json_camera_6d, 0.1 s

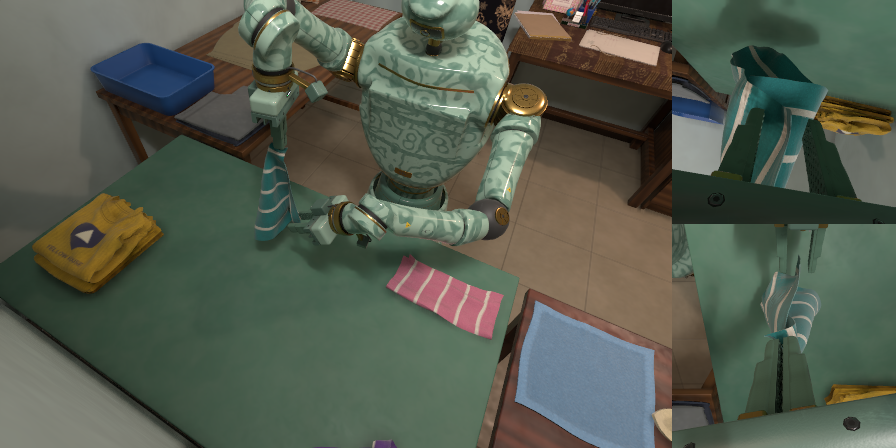R -109 -162 709, -4 64 77, -28 73 -62, 2. L -85 -6 832, -74 4 67, -49 66 -58, 33. Base. Camera 1541, 3 -64 -77
{"right": {"position": [-0.109, -0.162, 0.709], "rotation": [0.960, 0.239, -0.144, -0.276, 0.733, -0.622], "gripper": 0.002}, "left": {"position": [-0.085, -0.006, 0.832], "rotation": [0.460, 0.754, 0.468, -0.488, 0.656, -0.576], "gripper": 0.033}, "base": [0.000, 0.000, 0.000]}

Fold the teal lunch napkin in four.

{"right": {"position": [-0.109, -0.162, 0.709], "rotation": [0.960, 0.238, -0.145, -0.276, 0.733, -0.622], "gripper": 0.005}, "left": {"position": [-0.090, -0.007, 0.835], "rotation": [0.460, 0.754, 0.468, -0.486, 0.656, -0.577], "gripper": 0.033}, "base": [0.000, 0.000, 0.000]}
